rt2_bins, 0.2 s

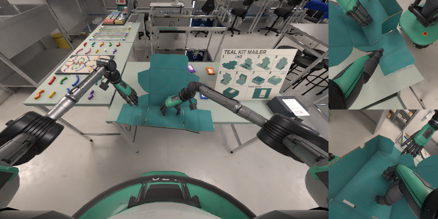R 468 -40 797, -6 1 -100, 4 100 0, 60, tips 13 9 124, 21 85 125, 4 82 124, -12 86 121, -27 86 110. L 529 258 849, 0 50 -86, -3 86 50, 28, tips 56 -104 74, 26 -141 100, 4 -151 105, -18 -145 97, -40 -122 85. Base. Head 0 50. Camera 106 1 1342, 59 0 -81, 0 -100 0

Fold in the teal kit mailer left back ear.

0 128 128 128 128 128 128 93 128 128 128 128 128 128 128 128 128 128 128 128 128 128 128 108 119 130 128 128 146 178 128 128 128 129 128 127 128 128 128 128 128 128 128 128 128 128 128 128 128 128
